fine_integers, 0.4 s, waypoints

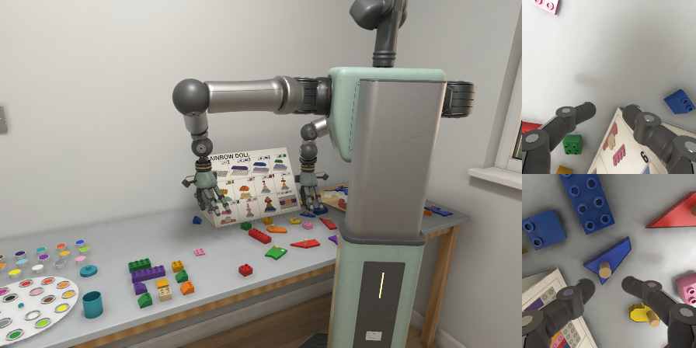R 357 159 58, -6 -3 -100, -95 -31 7, 24, tips 0 -22 145, 23 100 131, 0 20 147, -23 103 129. L 154 562 110, -4 -5 -100, 69 72 -7, 24, tips 0 22 145, 23 -102 129, 0 -20 147, -23 -102 130. Base. Camera -989 345 608, 95 1 -30, 2 -100 3
35706,15921,5754,24996,-18034,-577,2412,0,-2223,14460,2303,10026,13128,0,1959,14652,-2303,10257,12894,15366,56188,10979,-11603,-28956,987,2418,0,2195,14475,2303,-10248,12910,0,-1992,14692,-2303,-10209,12951,0,0,0

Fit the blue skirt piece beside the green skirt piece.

35961,15844,2888,24989,-18055,-584,2462,0,-2206,14463,2303,10302,12857,0,1942,14652,-2303,10284,12859,15348,56122,10963,-11601,-28957,987,2473,0,2222,14484,2303,-10256,12904,0,-1982,14697,-2303,-10169,12959,5,-1,1
